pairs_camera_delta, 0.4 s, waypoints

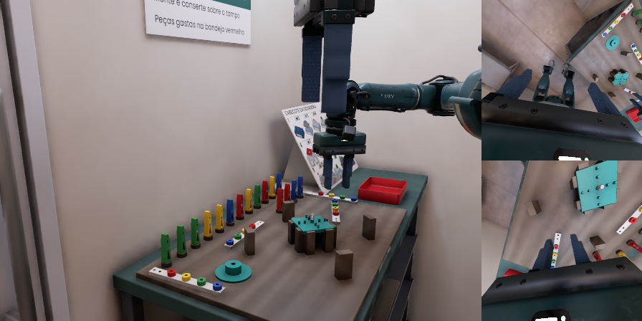R 227 54 896, 0 97 23, -98 5 -19, 35. L 83 -68 393, 1 97 23, 1 -23 97, 110. Base. Camera 387, -1 -97 -23

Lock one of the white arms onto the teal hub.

R: position x=+16 y=+49 z=+97 rotation rx=+0.7 ry=+22.6 rz=+5.4 | L: position x=+0 y=+0 z=+0 | base forward=+0 left=+0 turn_left=+0.0
